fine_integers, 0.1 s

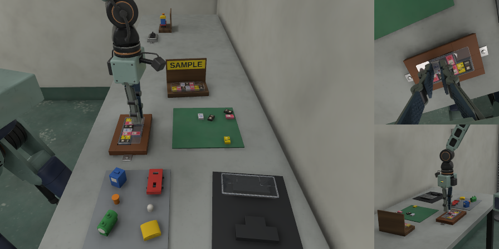R 350 222 863, 0 1 -100, 22 -97 -1, 15. Camera 661 -300 1272, -24 76 -60, 95 30 0
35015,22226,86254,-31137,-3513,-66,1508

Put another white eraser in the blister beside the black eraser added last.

34602,22276,85254,-31007,-5015,3,1223
